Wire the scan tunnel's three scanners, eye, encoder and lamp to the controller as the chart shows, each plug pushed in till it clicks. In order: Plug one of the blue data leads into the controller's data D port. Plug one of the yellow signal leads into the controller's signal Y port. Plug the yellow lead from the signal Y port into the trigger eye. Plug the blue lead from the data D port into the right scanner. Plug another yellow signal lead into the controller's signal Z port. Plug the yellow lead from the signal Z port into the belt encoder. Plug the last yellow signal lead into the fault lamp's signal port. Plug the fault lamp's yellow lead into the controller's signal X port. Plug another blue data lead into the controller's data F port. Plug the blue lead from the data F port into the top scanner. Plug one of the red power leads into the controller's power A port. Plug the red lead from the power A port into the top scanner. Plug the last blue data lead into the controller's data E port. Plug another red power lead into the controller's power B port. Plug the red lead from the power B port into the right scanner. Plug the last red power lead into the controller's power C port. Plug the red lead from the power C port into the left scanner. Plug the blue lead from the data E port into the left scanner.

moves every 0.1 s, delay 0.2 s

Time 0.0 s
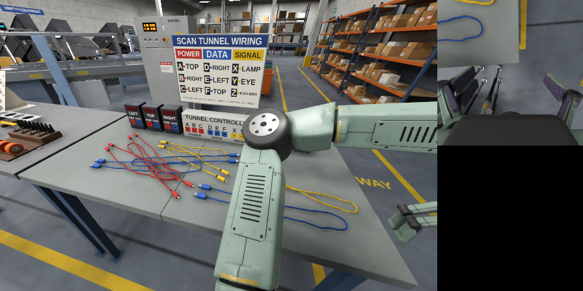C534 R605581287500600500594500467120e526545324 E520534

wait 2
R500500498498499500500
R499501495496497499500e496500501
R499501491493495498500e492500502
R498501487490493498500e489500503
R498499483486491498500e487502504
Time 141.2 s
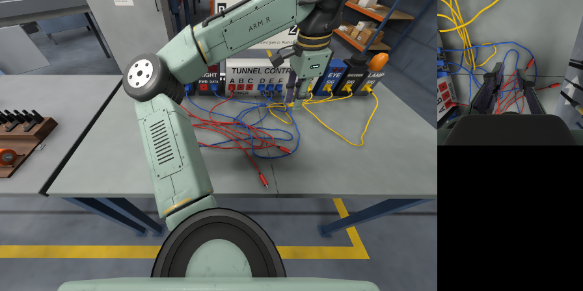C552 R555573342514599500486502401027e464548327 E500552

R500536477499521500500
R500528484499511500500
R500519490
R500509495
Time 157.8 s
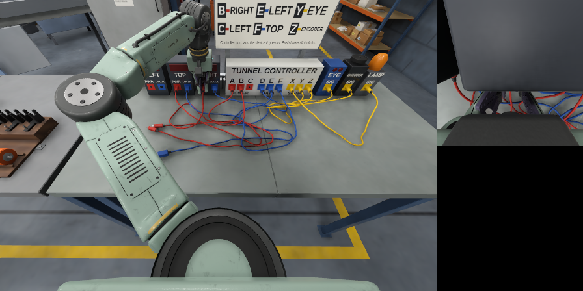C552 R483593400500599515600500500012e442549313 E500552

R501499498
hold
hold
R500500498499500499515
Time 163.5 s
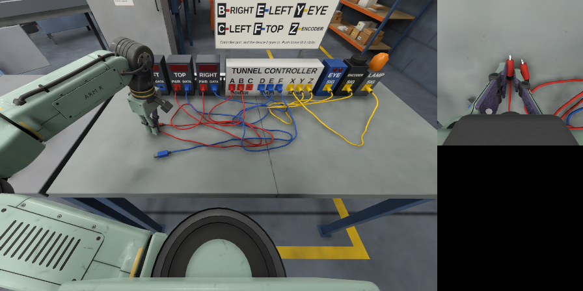C552 R442602351487599505537500593013e416548264 E500552

R500479500e504489499
R500462500500502500500e506483499
R500447500500506500500e509478500
R506442503500510500500e511477505
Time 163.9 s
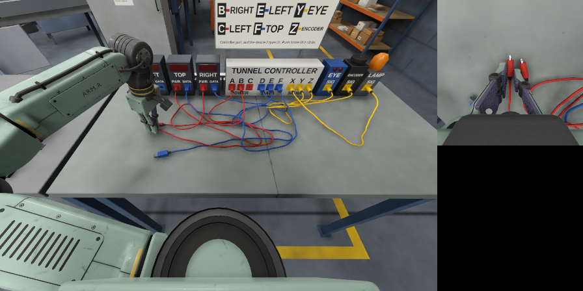C552 R442596351487599505537500593012e417544264 E500552

R518445508499514500500e511484517
R534458514499518500500e510495531
R549475520500520500500e512499539
R559489523500520500500e516498542
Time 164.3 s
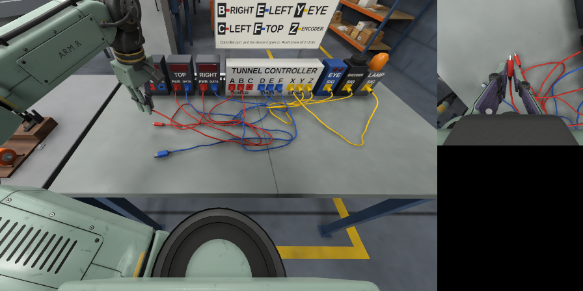C552 R446574353488599507551500586012e421538270 E500552

R562497524500520500500e520496543
R562500524500520500500e522497543
R561501524500520500500e525498542
R563501525501520499500e528499542
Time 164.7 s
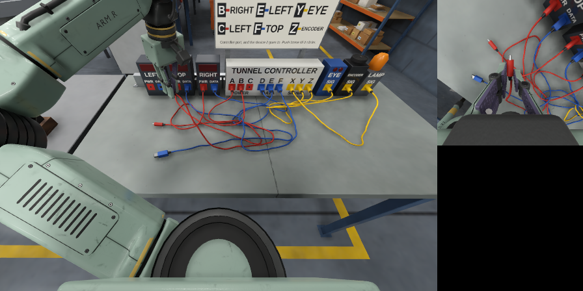C552 R469569362490599509573501568012e429537288 E500552

R562501525501520499500e531500541
R561503525501520499500e533502540
R560506524501520500500e536503538
R560511524501520500500e537506536
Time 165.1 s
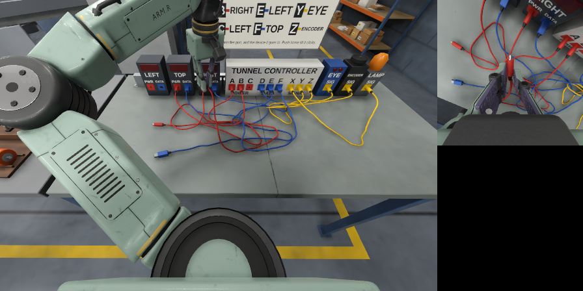C552 R495569372494599512589500545012e441537305 E500552

R560516524501520500500e538510535
R554523523501519499500e534514531
R548532522500518499500e530518527
R536535520500514499500
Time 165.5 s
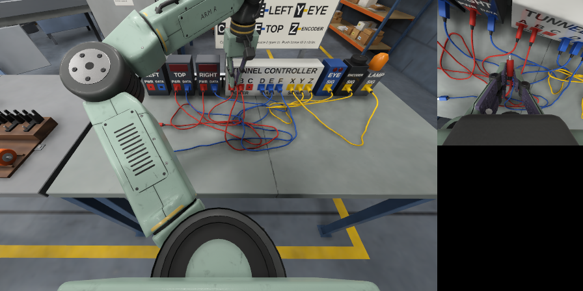C552 R519574382497599513598501518012e457540319 E500552

R522534518501509499500
R510528514
R502520509501501500500
R500511506
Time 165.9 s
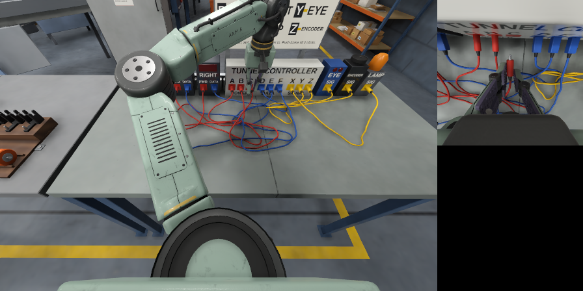C552 R533588390500599513600500500012e464548327 E500552

R500505505
hold
R499500502
hold
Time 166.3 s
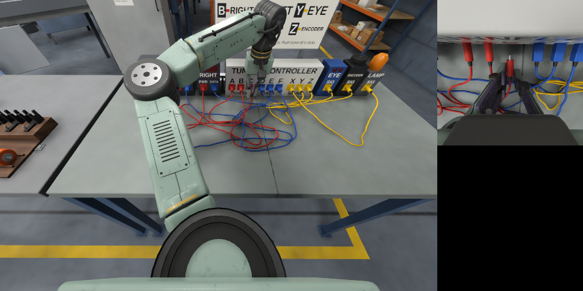C552 R533592393500599514600500500012e465549328 E500552

hold
hold
R500501504
R500501508
R500501510
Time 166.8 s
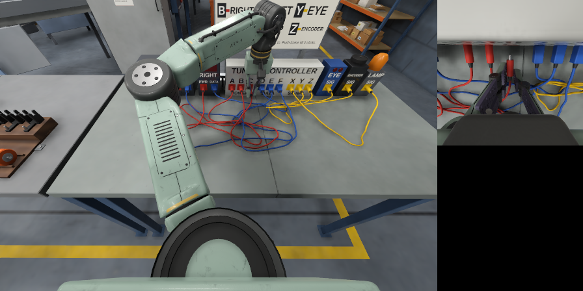C552 R533592393500599514600500500012e465550328 E500552

R499500510
R499500510e506498502
R500500510
R500500512504500500500
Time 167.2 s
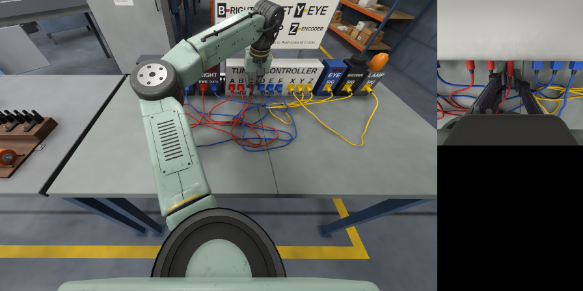C552 R533592397500599513600500500012e468550329 E500552

R500500514507500500500
R500500513
hold
R500501506502500499500
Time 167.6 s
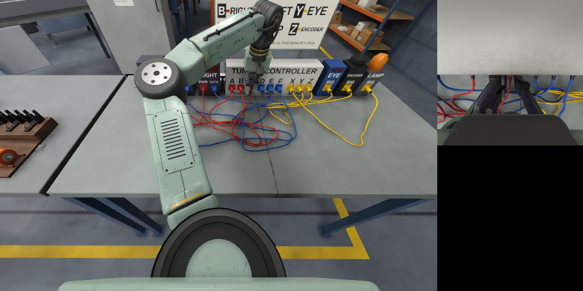C552 R533592400499599516600501500012e469550330 E500552

R500500502500500499500
R500501500499500499500
R500501499499500500500
R500501499499500500500
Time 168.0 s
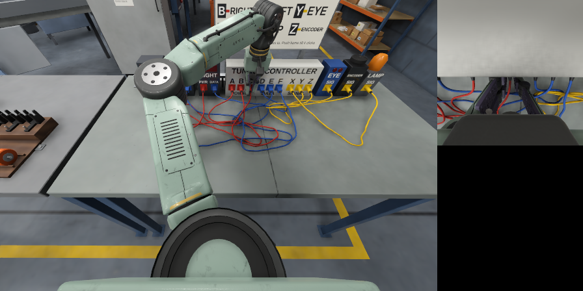C552 R533592400500599515600500500012e469550329 E500552

hold
hold
R500501499499500500515
hold
hold
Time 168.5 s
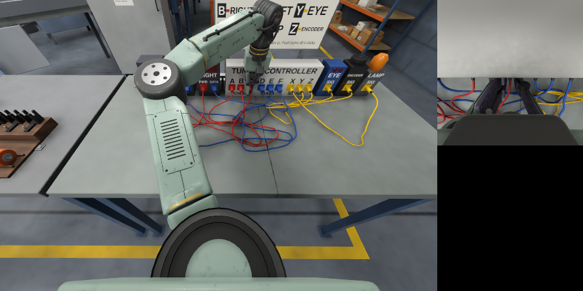C552 R533592399500599514600500500014e469550329 E500552

hold
hold
hold
R499493497
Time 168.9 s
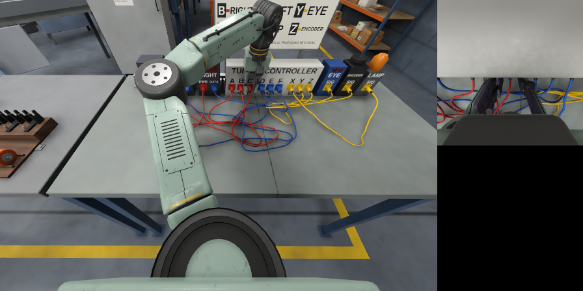C552 R533593399500599514600500500028e469550329 E500552

R499480493
R493464488500497500500e496480491
R483452484500492500500e492472486
R472448482500485500500e487471482
R463451481499479500500e484473479
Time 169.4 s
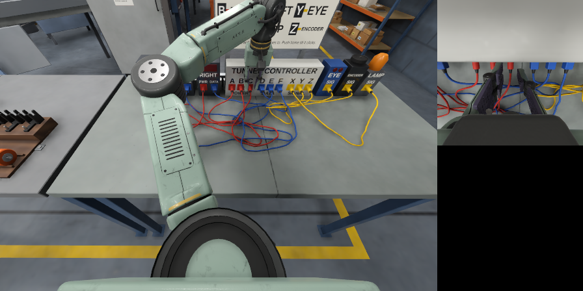C552 R531582396500599514600500503028e467543326 E500552

R454458480499474500500e478476475
R446470477499471500500e470481471
R442482475500470500500e464486468
R440491474500471500500e462491466
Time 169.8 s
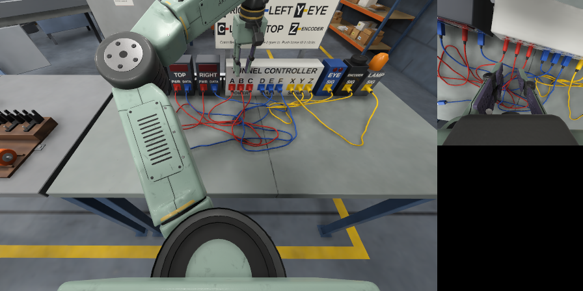C552 R515563388496599513594500533028e458533316 E500552

R439496474499471501500e465493465
R437499473499471500500e466495463
R437501473499470500500e468497462
R437503473499470500500e471499462
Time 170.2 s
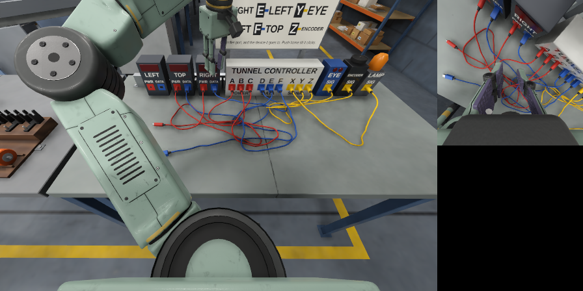C552 R491560377491599511573499568028e443530301 E500552

R439508474499471500500e474501463
R440516474499471500500e475504463
R444526476499471500500e477507465
R453535480499473501500
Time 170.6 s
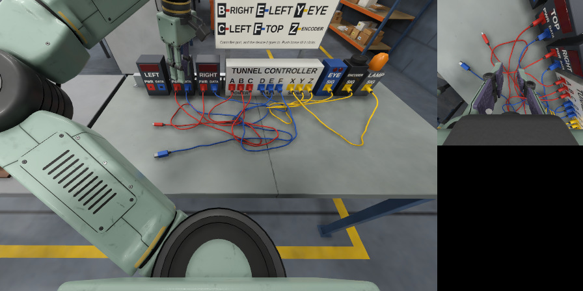C552 R465562366488599506539499592028e431531285 E500552

R462541484499477501500
R473539488500484500500
R482532492500490500500
R488523495e493508492
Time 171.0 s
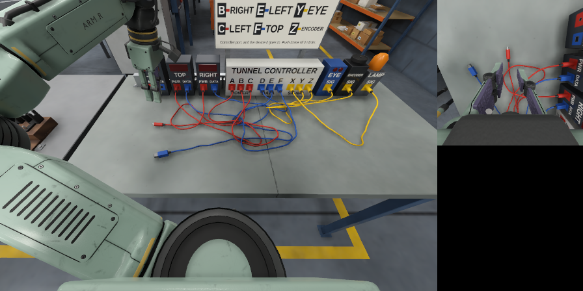C552 R447576358486599501505500600028e423536275 E500552

R494512497
R497505499
R499501500
hold
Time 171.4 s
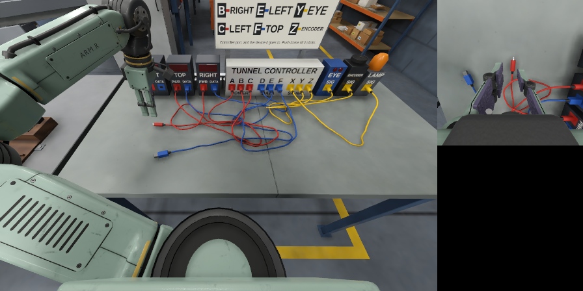C552 R443585356486599500499500600028e421539272 E500552

hold
R503510502500502500500
R506521504500505500500
R507531505500506500500
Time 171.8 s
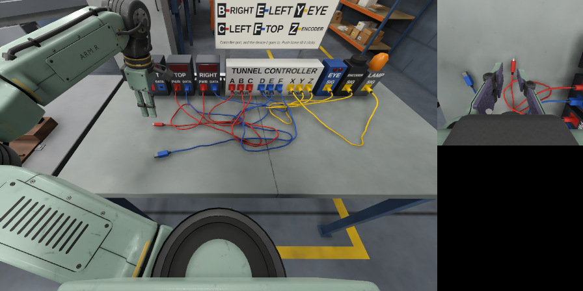C552 R443586356486599500500500600028e421540273 E500552

R507532505500505500500e496513505
R505528504e497510504
R503521502
R501514500
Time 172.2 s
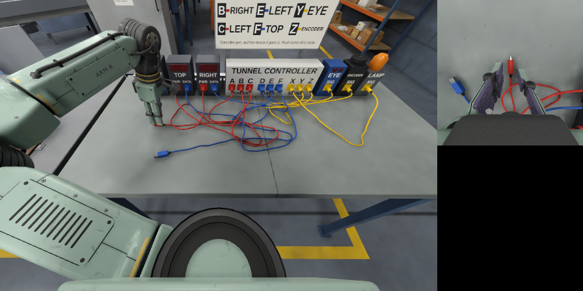C552 R445598358486599501507500600028e419545275 E500552

R501508500
hold
hold
hold
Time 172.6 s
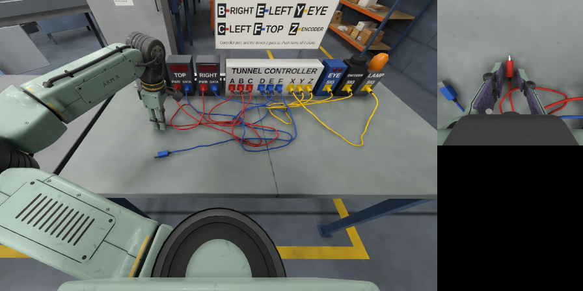C552 R446602358486599501507500600028e419547275 E500552

R500500500500500500472
hold
hold
hold
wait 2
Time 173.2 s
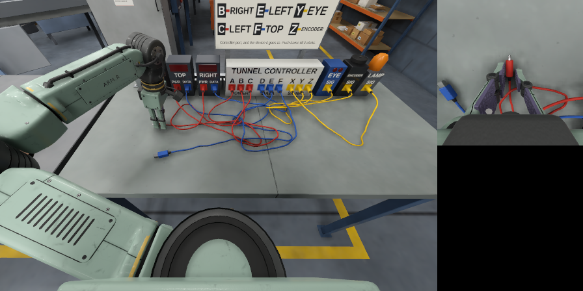C552 R446602358486599501507500600013e419547275 E500552

hold
hold
R499492500
R499479500500501500500
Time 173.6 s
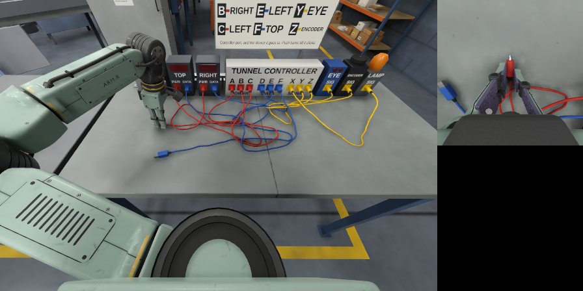C552 R446602358486599501507500600013e419547275 E500552

R500466500500505500500
R500460501500513500500e506484498
R495460507500523500500e506488501
R489464515500534500500e504496506
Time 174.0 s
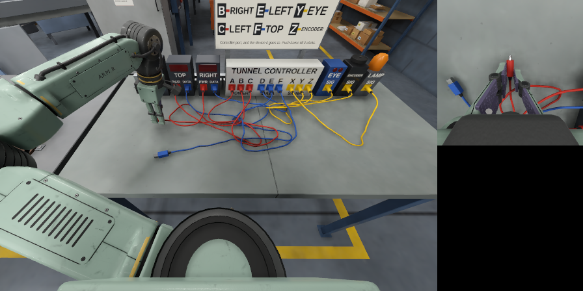C552 R446593358486599502511500599012e420543274 E500552

R483475525500541500500e502505513
R479487532500545501500e502510518
R477498536500545501500e502516520
R475503537501546501500e503517523
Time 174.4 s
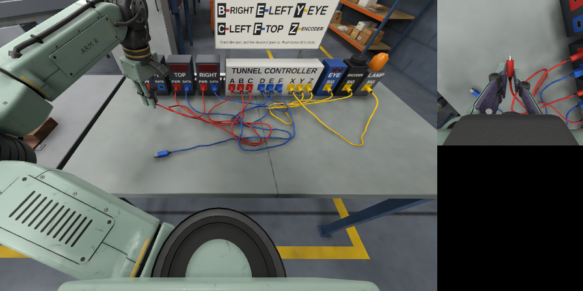C552 R441580366489599508557500582012e421543279 E500552

R475507536501544500500e505515523
R476511536501544501500e507516526
R480518534501536501500e508516524
R486525530501525501500e508515523
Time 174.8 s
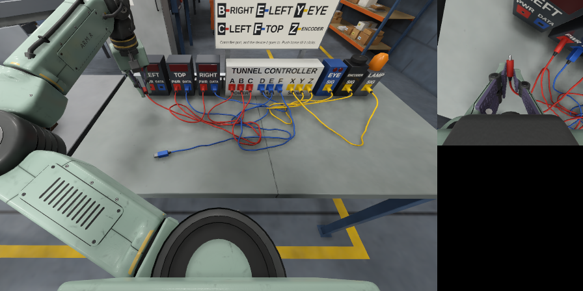C552 R431581380497599512595499532012e424550289 E500552

R492526523501514501500
R497523515
R499514509501502501500
R499507505
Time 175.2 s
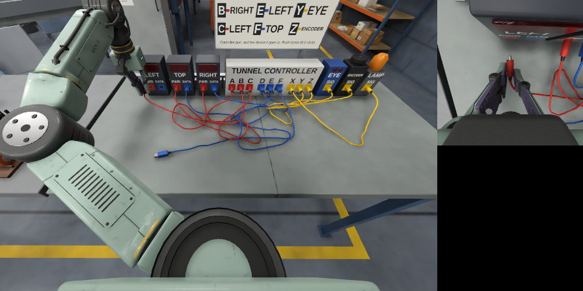C552 R426590391500599513600500500012e426556297 E500552

R500502504
R500500502
hold
hold
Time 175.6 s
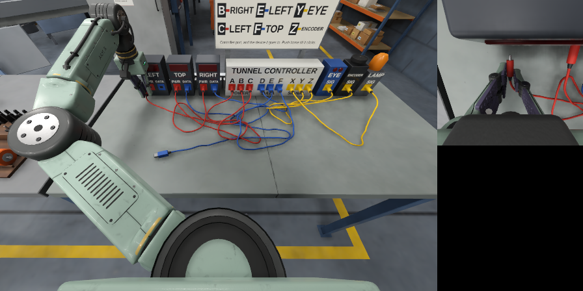C552 R426593393500599514600500500012e427557298 E500552

hold
R500500504
R500500507
R500500509
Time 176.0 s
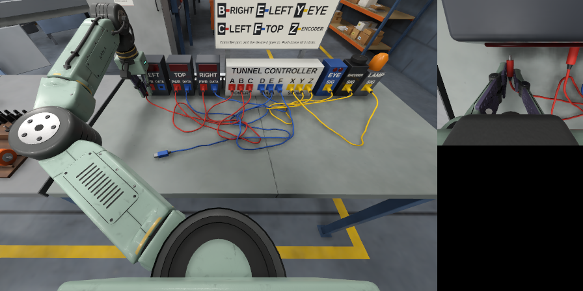C552 R426592394500599514600500500012e427557298 E500552

R500500509
R500500510
R500500510
R500499512504500500500
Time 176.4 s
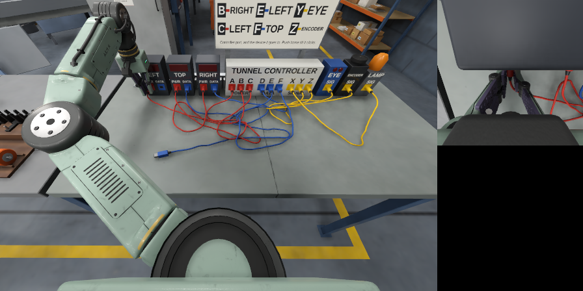C552 R425593397500599514600500500012e430557302 E500552

R500500513506500500500
R500500513507500500500
hold
R500499505503500501500
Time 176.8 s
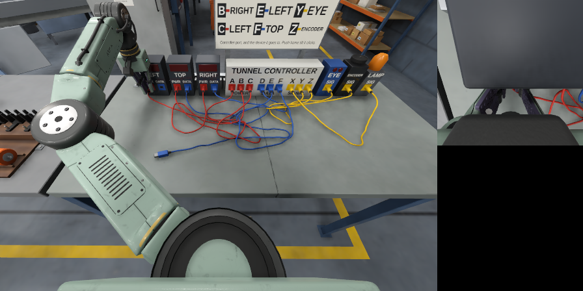C552 R425593400500599516600500500013e431557304 E500552

R500499502500500501500
R500499500499500500500
R500499499499500500500
R501500498499500500500
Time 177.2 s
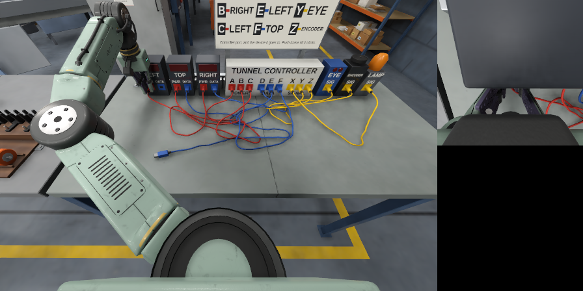C552 R425592400500599515600500500012e431557304 E500552

hold
hold
R500500499499501500515
hold
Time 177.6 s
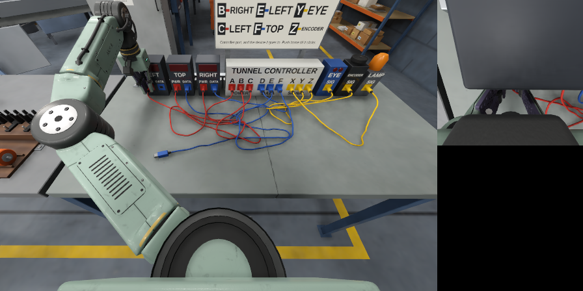C552 R426592399500599515600500501012e431557304 E500552

hold
hold
hold
hold
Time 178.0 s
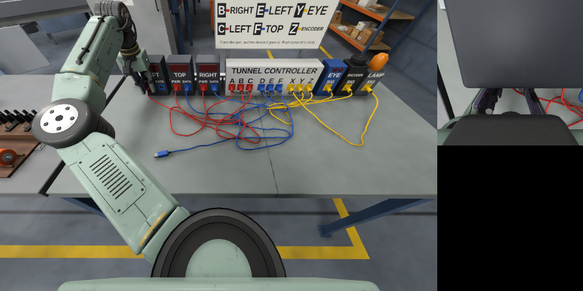C552 R425592399500599514600500500028e431557304 E500552

R500498499
R500488495e500489497
R501475490500499500500
R504461481500494500500
R508454473500487500500
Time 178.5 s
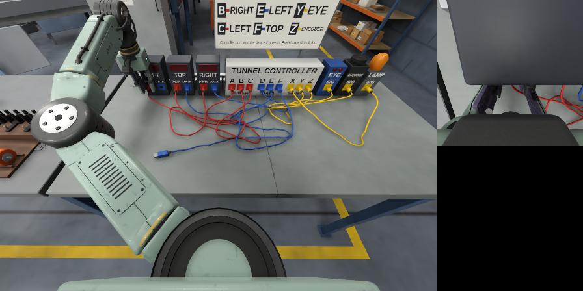C552 R426589398500599514600500500028e431553302 E500552

R513455464500477500500
R517460457500468499500e489474466
R519471450499463499500e488476461
R521480446499461499500e489479459
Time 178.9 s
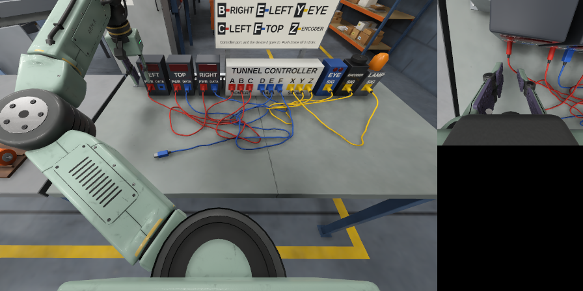C552 R430571386496599514597501524028e427544292 E500552

R523489442499459499500e489483457
R523495441499459499500
R524502440499459499500e489497463
R523508441499460499500e488507469
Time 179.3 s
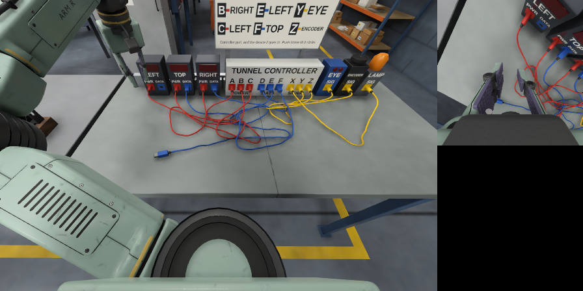C552 R438564364489599511570500571028e423536274 E500552

R522517443499459498500e489508469
R520525448499460498500e491508471
R517535455498461499500
R514542465499465499500
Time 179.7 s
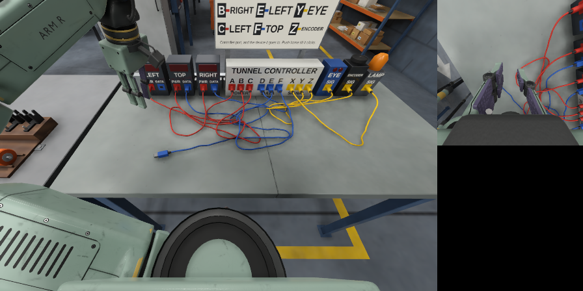C552 R448569340486599504521499598028e418539260 E500552

R511542474499474499500e499499477
R508536481499483498500e500499482
R505526487
R503517492500497499500
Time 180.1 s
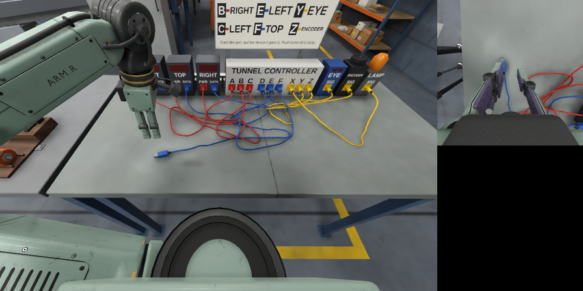C552 R453584327486599497478499598028e418539251 E500552

R502508496
hold
R500500500
hold
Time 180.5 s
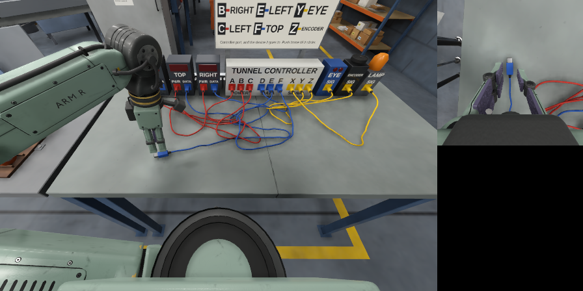C552 R454591324487599497473500596028e417541249 E500552

R500502501
R504511502
R508520503
R508524502499499500500
R505521502
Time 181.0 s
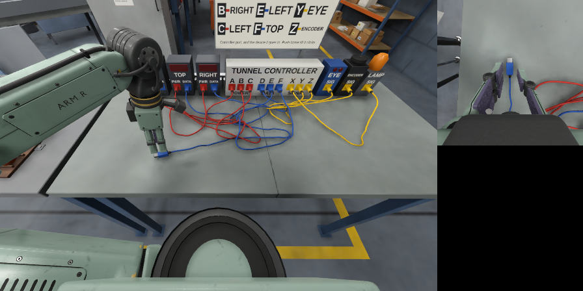C552 R455593325487599496473500596028e416542251 E500552

R502515501
R501509500
R500504500
R500501500
